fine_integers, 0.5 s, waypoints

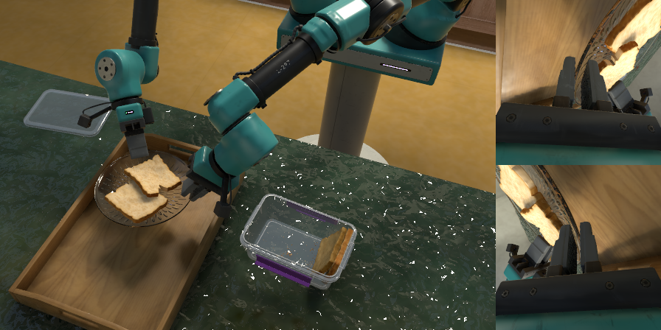R 770 -355 862, 57 46 -68, -53 -42 -73, 9. L 823 -202 863, 23 -60 -76, 21 -73 64, 12. Camera 1385 130 1687, -61 -23 -76, -36 93 1
77009,-35531,86193,-21313,10263,-4424,876,82280,-20229,86282,24204,3697,1944,1191

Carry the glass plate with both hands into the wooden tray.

77402,-35939,84820,-21561,10222,-4548,0,82470,-20469,84869,24347,3728,1974,0
